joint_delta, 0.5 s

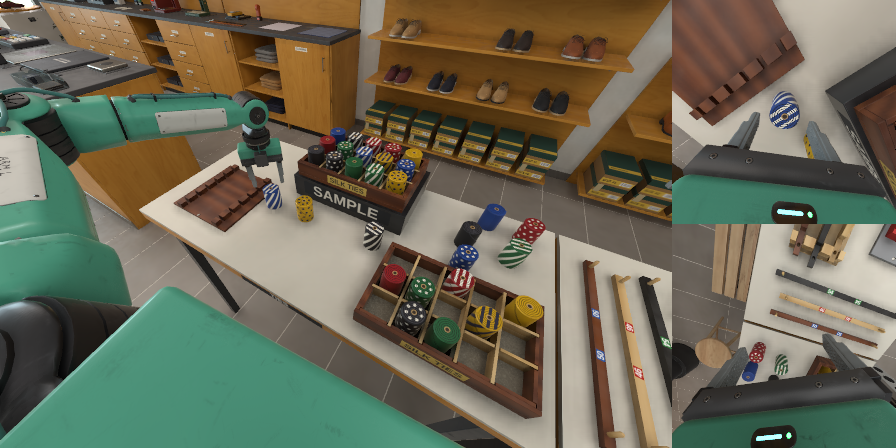R joints 103 47 -91 66 -85 101 -93, 704 -420 263, 0 1 -100, -92 -40 0, 110. L joints 110 68 -119 94 97 -79 64, 577 481 102, 0 -1 -100, 65 -76 1, 70. Torso joints 614. Base. Camera 127 36 563, 61 29 -74, 43 -90 0

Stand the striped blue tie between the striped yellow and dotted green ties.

L496499500502496505504500 B500500500
